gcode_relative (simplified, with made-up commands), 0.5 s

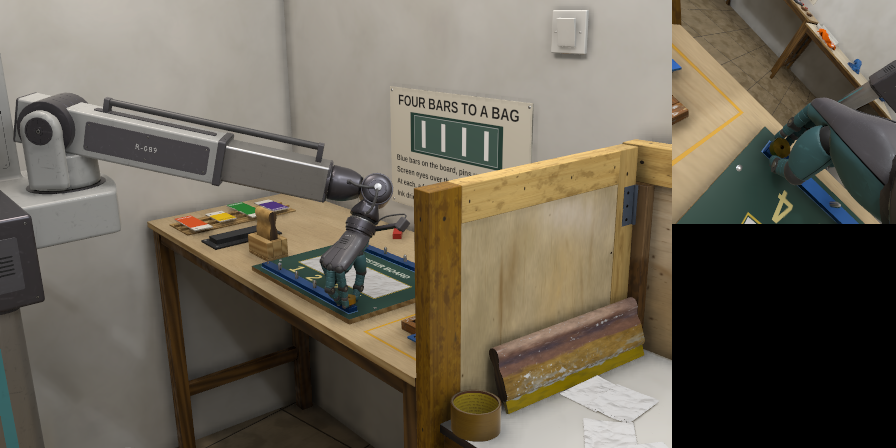R 463 -437 39, 1 -1 -100, -99 -17 0, 21, tips 15 26 122, 23 63 123, 6 62 122, -8 29 64, -17 31 56. Base. Camera -359 -1633 645, 53 79 -29, 82 -57 -4

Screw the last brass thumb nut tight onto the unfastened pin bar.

G91 G1 X1.1 Y1.2 Z0.4 A0.1 B0.3 C-31.4 S5.9
M100 (thumb) -1.1 -1.3 0.6
M100 (index) 0.5 1.2 0.4
M100 (middle) 0.2 1.2 0.5
